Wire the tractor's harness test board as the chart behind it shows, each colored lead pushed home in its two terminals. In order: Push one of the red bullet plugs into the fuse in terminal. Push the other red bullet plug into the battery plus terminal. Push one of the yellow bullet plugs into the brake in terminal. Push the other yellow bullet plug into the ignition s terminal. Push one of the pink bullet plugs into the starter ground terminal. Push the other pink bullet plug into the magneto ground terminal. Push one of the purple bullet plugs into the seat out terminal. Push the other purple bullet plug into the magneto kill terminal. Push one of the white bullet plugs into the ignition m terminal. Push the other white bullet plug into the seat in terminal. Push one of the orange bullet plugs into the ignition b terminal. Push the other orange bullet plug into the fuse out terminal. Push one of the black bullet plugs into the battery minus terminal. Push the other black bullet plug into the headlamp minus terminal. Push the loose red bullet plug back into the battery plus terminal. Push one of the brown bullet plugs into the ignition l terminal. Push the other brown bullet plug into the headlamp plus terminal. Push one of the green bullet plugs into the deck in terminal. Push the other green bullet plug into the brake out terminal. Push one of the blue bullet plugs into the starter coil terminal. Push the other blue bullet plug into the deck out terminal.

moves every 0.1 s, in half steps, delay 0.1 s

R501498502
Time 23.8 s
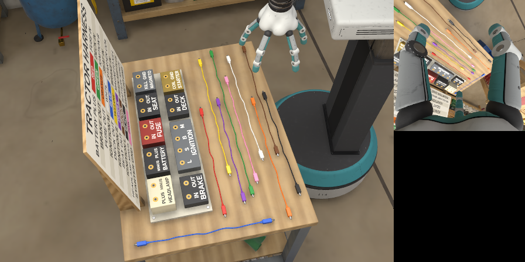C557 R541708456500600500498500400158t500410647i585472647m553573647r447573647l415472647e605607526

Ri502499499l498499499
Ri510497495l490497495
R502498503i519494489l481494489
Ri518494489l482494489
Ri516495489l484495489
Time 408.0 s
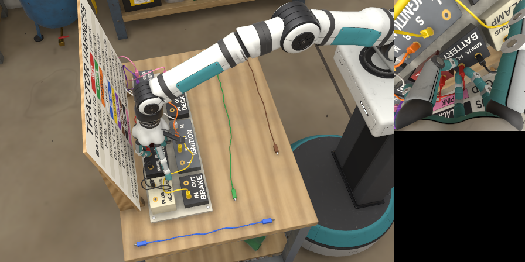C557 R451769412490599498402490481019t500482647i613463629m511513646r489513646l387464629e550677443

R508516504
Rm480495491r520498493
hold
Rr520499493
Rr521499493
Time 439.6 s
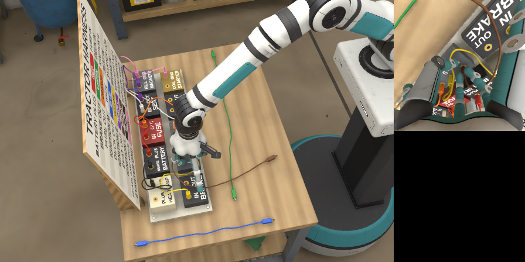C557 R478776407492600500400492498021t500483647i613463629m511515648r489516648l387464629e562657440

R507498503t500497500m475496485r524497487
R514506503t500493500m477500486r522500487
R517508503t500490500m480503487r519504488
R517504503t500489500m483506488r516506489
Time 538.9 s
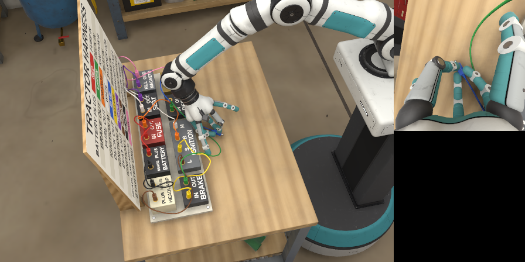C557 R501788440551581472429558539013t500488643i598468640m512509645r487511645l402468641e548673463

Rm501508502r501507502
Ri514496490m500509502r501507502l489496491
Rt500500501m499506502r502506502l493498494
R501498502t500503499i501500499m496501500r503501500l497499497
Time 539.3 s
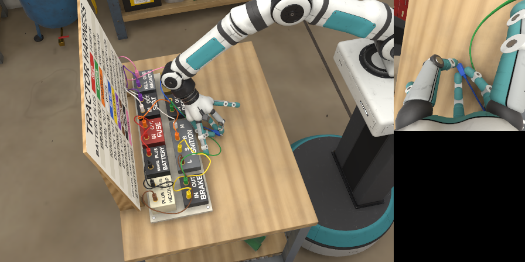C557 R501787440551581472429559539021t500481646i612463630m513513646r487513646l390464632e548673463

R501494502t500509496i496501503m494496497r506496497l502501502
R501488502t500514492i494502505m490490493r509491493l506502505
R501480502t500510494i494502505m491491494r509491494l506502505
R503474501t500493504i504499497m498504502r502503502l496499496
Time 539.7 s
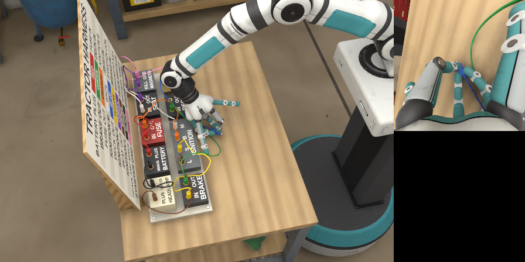C557 R501785440551581472429558539007t500494640i607465634m511508644r488508644l393465635e549671463

R503468501t500488507m500507504r501506504
R501466502t500489506m499508503r501507503
R502470503t500496502m497505501r503505501
R501476502r504503500
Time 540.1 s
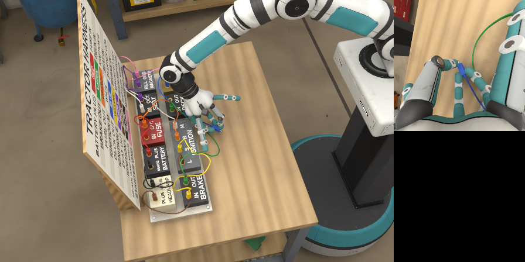C557 R501779440551581472429558540023t500482647i613463629m513516648r487516648l388464629e551667463

R503482501m496502500
R503488501m496500499r504500499
Rr505499498
Rm495499498
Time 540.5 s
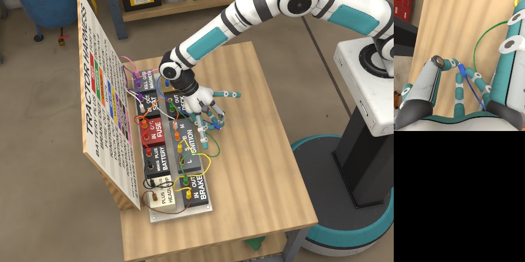C557 R501776440551581472429558539024t500482647i613463629m512517648r488517648l387464629e552666463

Rm495498498r505498498
Rm494498497r505498497
Rm494497497r506497497
hold
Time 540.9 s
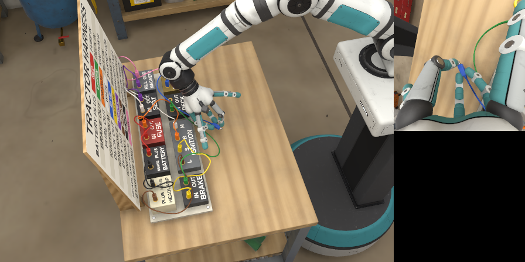C557 R501776440551581472429558539023t500482647i613463629m512516647r488516647l387464629e552666463

hold
Rm493497497r507497497
hold
hold
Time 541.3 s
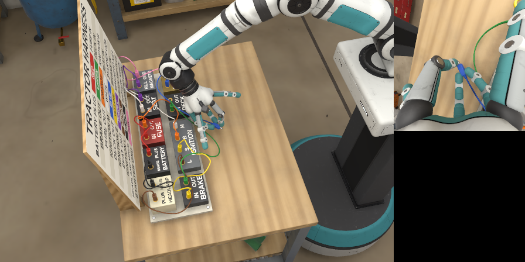C557 R501776440551581472429558539021t500482647i613463629m512515647r488515647l387464629e552666463

Rr508498497
R499490506501498504500m492498497r508498497
R491472511505492511500
R483460518508486516500
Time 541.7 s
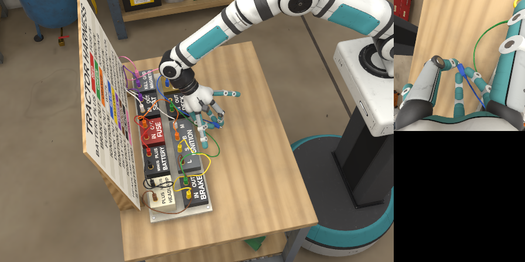C557 R499773442548585476424553538021t500482647i613463629m512514647r488515647l387464629e553663463

R478458525510482522500r509498497
R472460531511480527500m491498497
R467462534511480527500
R466464535511480527500r509498497
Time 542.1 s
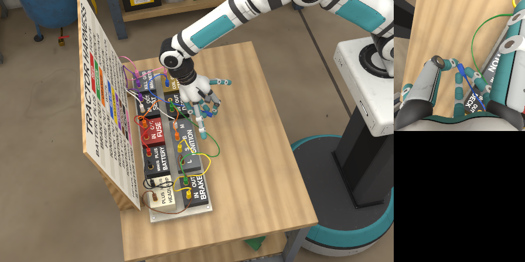C557 R493766448535593487412538530021t500482647i613463629m512514647r488514647l387464629e559656462

R465466538509480528500
R465468538507480529500m490498497r510498497
R465470538506480527500
R465472538506480527500
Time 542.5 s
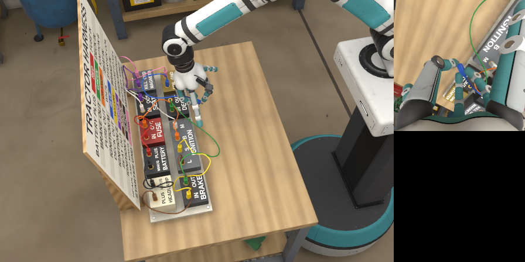C557 R484759456517599497403517518021t500482647i613463629m512514647r488514647l387464629e564649463

R465474538505480528500
R465474541503480529500m489498496r511498496
R463474542501480531500
R462478540500480529500
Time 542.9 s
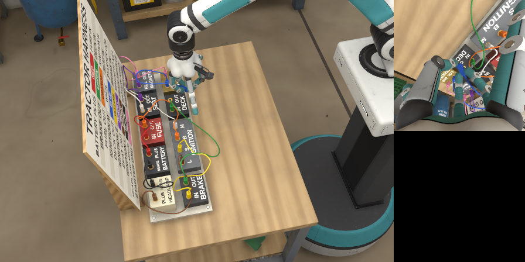C557 R475754465495600500400495502021t500482647i613463629m512514647r488514647l387464629e569644466

R462486540500480529500
R463500535499480530500
R472524523497480528500m488498496r512498496
R482542512495480528500
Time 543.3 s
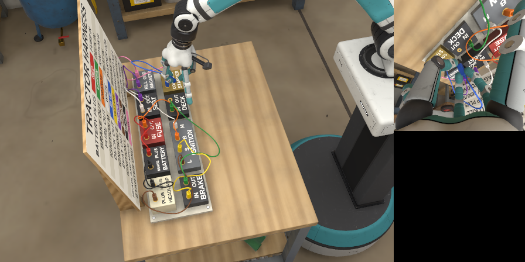C557 R466756472472596495405471485020t500482647i613463629m511514647r489514647l387464629e571642470

R492554506495480528500r512498495
R499556503495482528500m488498495
R503546501494486523500
R502538503495488518500m487498495r512498495
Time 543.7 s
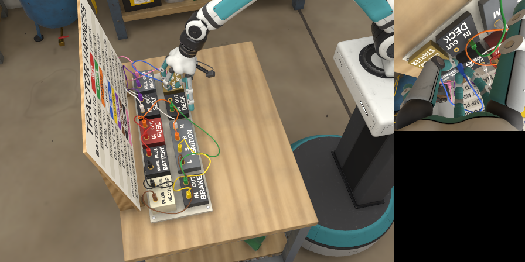C557 R464766472457589488414455476020t500482647i613463629m511514647r489514647l387464629e569644473

R501534502496488515500r513498495
R503528501495488513500
R504520502495490513500
R502508503497494509500
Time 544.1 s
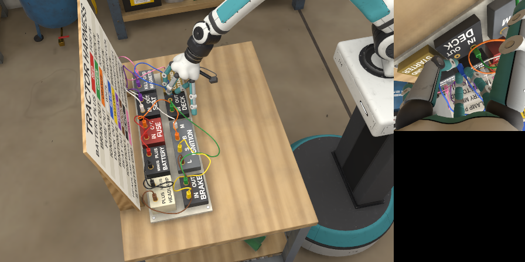C557 R464772472449584481421446471020t500482647i613463629m511514647r489514647l387464629e567646475

R503502501m487499495
Rr514498495
Rm486499495
hold
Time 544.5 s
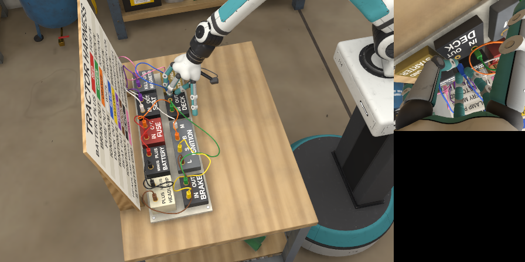C557 R464773472448583480422444470020t500482647i613463629m511514647r489514647l387464629e567647475

hold
R491508494
R483516490
R487516492r515499495
R496508498m485499495
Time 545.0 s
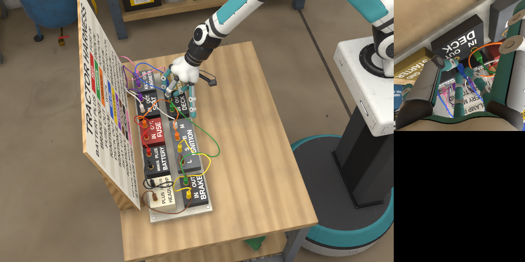C557 R462775470448583480422445470020t500482647i613463629m511514647r489514647l387464629e564649475

R501504502
R504504502
R507504503
R509502503
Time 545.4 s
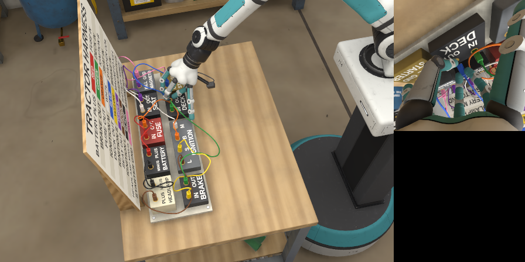C557 R462776470448583480423444470021t500482647i613463629m511515647r489515647l387464629e564650475

R508500502503500493500r515497494
R506500501505500487500m484497494
R504500499508500483500r516496494
R506498501507500478500m484496493r516496493
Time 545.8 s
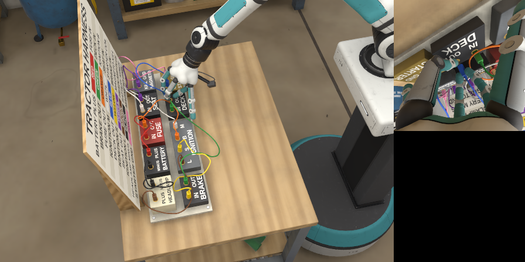C557 R462776470455587482419451468022t500482647i613463629m511516647r489516647l387464629e564650474

R507498503509500474500r516495493
R507498503511500471500m484495493
R507498503512500468500
R505496504514500467500r516494493
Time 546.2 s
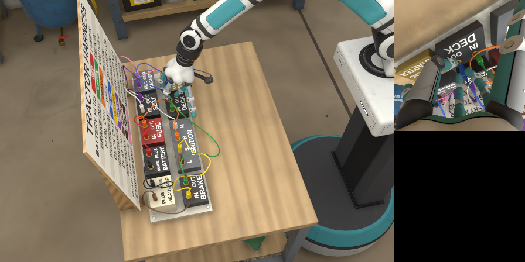C557 R464776471471595488411469466022t500482647i613463629m511516647r489516647l387464629e561653472

R504494502514500467500m484495492r516494492
R504494502511500473500
Rm483495492r517495492
hold
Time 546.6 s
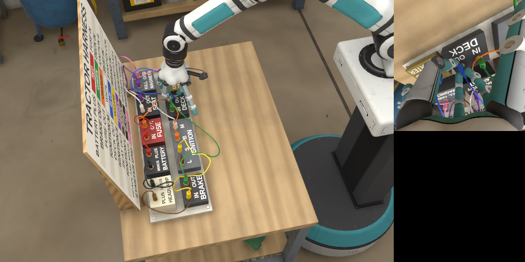C557 R465775472492600497407491464020t500482647i613463629m511514646r489514646l387464629e557658470

R503496501500500500500m483497493
Rr517496493
hold
R501498502499500503500r517497493
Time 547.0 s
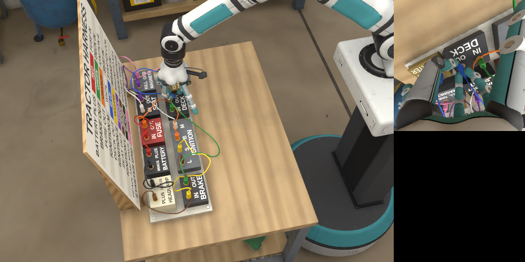C557 R465775472492600497407491464019t500482647i613463629m511514646r489514646l387464629e557658470

R503496501495500511500r518497493
R504492502492500520500
R504490502491500526500
R504490502490500528500
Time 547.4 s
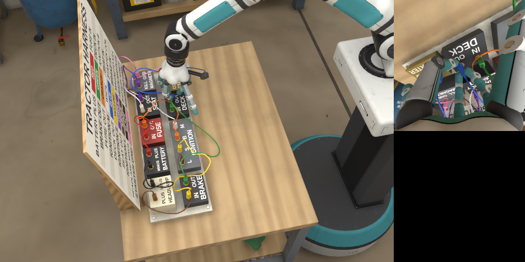C557 R465774472482598493409480465020t500482647i613463629m511514646r489514647l387464629e561653472

R501492502489500529500m482497494
R499492503487500528500
R499494503489500527500m482497493r518497492
R497498502491500526500r519497492
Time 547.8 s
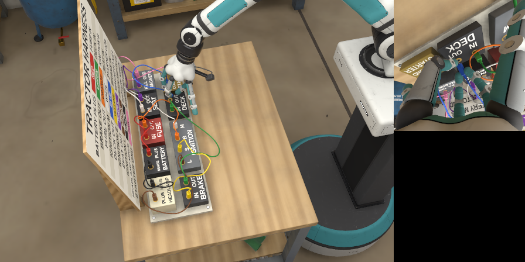C557 R464772471459590484416456468020t500482647i613463629m511514647r489514647l387464629e565648474

R497500502492500520500
R497500502494500516500
R498502501496500512500m482498493r519498492
Rm482498492
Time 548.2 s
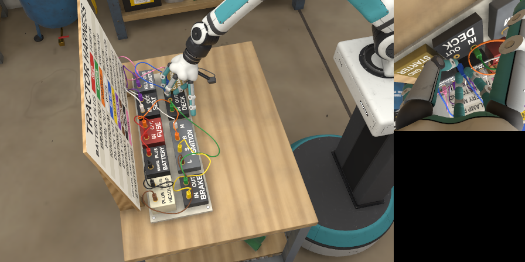C557 R462773472449584480422445470020t500482647i613463629m511514647r489514647l387464629e566648475

hold
hold
Rm481498492
Rr520498492
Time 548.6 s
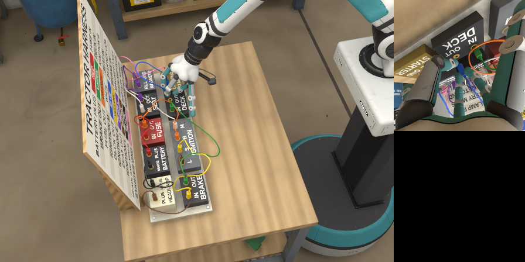C557 R462773471448583480423444470020t500482647i613463629m511514647r489514647l387464629e566648475

R499504498
R491512494
R490514492m481499492
R498512497
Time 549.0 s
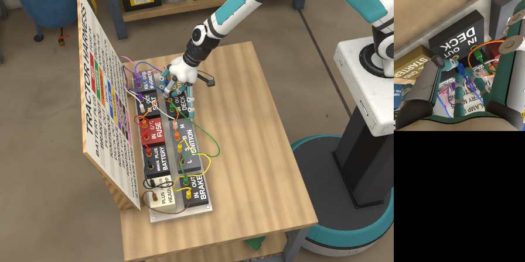C557 R461775470448583480423444470020t500482647i613463629m511514647r489514647l387464629e564650475

R503508501
R504504502
R504504502m480498492r520498491
R507504503
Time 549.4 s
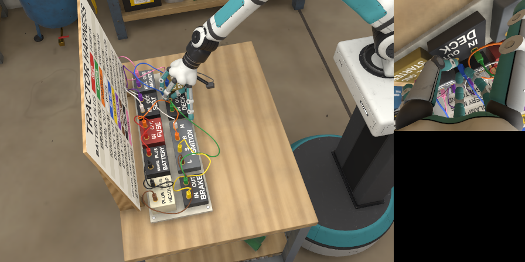C557 R461776470448583480423444470021t500482647i613463629m512515647r490515647l387464629e563650475

R508502502501500494500
R508500502504500488500m479496492
R506498501506500484500r520496491
R506498501507500481500m479495491r520495491
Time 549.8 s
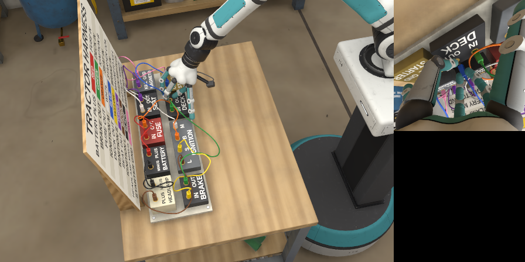C557 R462776470455588482418452468022t500482647i613463629m511516647r489516647l387464629e563650474

R508498502508500476500
R509498503511500471500r520494491
R508496504513500469500m479494491
R508494504513500469500m479494490
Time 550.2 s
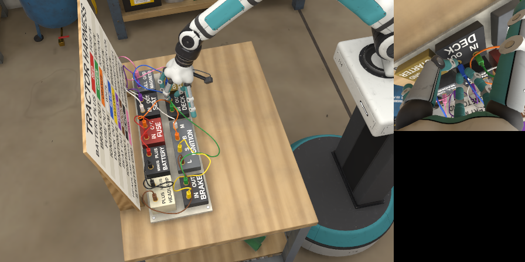C557 R463775471472595488411469466022t500482647i613463629m511516647r489516647l387464629e561652472

R508494504512500468500r520493491
R507496503512500468500m478493489r520493490
R507498503508500480500r520492490
Rm478492489
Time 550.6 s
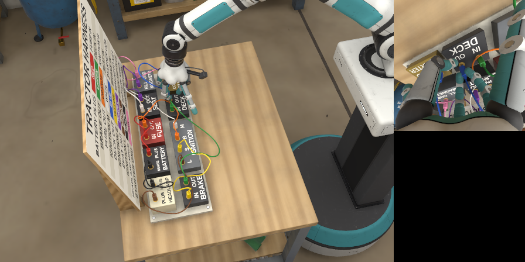C557 R464774472491600496407490464022t500482647i613463629m511516647r489516647l387464629e557658470

hold
Rr521492489
Rm478492488r521492489
hold
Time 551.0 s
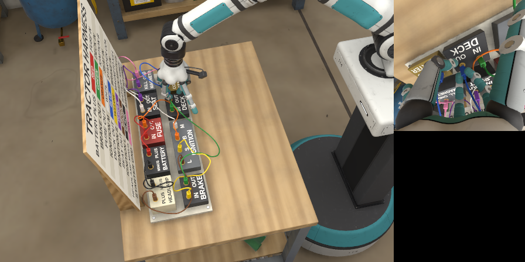C557 R465774472491600497407491464021t500482647i613463629m511516647r489515647l387464629e557658470

R503504501m478492488r521492489
R504506499m478491488
R506506501
R507506503501500497500r521492489
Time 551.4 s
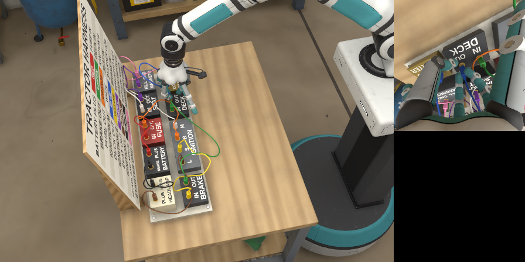C557 R464774472491600497407490464020t500482647i613463629m511515647r489515647l387464629e557658470

R507508503
hold
R506510501m478492488r522493489
hold
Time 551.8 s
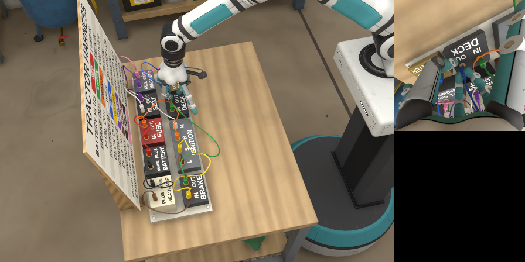C557 R465775472491600497407491464019t500482647i613463629m511514646r489514646l387464629e557658470

Rr522493489
R506510501
Rr522494489
hold
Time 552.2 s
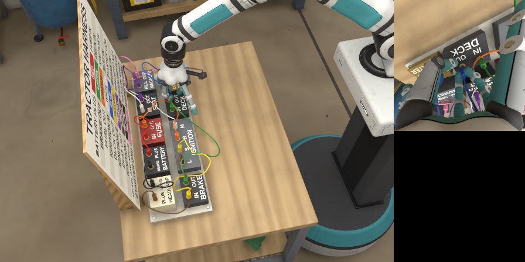C557 R465775472492600497407491464018t500482647i613463629m511513646r489513646l387464629e556658470

Rm478494489
Rr522495490
Rm477495489r522496490
hold
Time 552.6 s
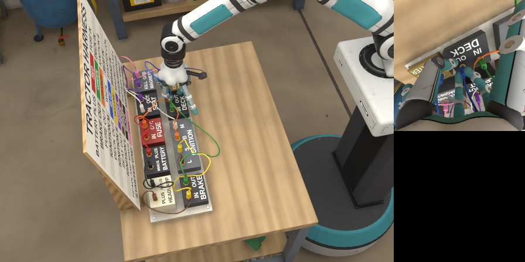C557 R465775472492600497407491464018t500482647i613463629m511513646r489513646l387464629e556658470

hold
R504508502r523497490
R504510502m477496489
R503512501
R503512501m477496490
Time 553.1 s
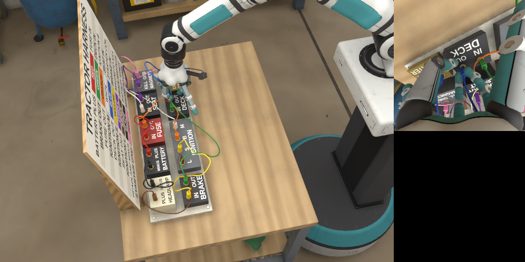C557 R465776472492600497407491464018t500482647i613463629m511513646r489513646l387464629e556659470

R506514501r523498491
R506514501m476497490
R506516501r523499491
Rm476498490
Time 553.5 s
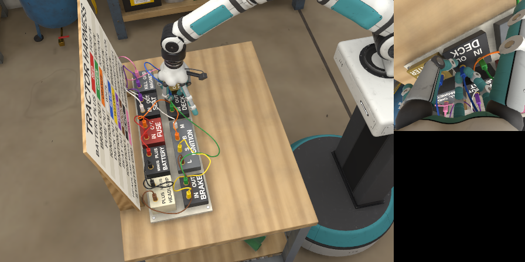C557 R465776472491600497407491464018t500482647i613463629m511513646r489513646l387464629e556659470

hold
R506512501m476498490
R507510503r523499491
Rr524500491
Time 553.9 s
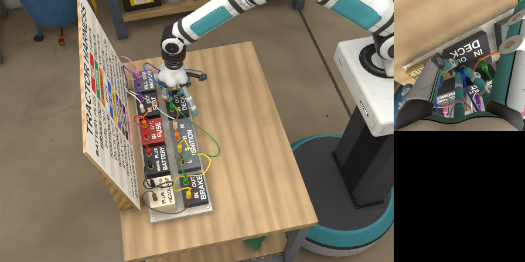C557 R465777472491600497407491464019t500482647i613463629m511514646r489513646l387464629e556659470

hold
Rm475498490
hold
Rm475498490
R506508501r523500491
R506502501
R506496501m474498490
R504492502r524499491
R503492501
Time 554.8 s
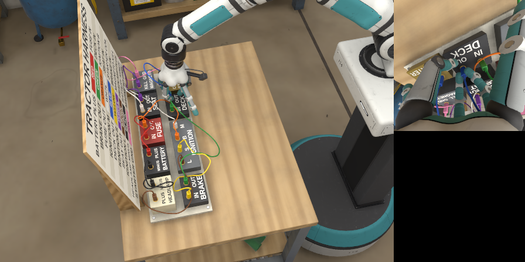C557 R465776472492600497407492464022t500482647i613463629m511516648r489516647l387464629e556659470

hold
R501494502m475495488r525496490
Rm475494487r525495489
Rm475493487r525494488
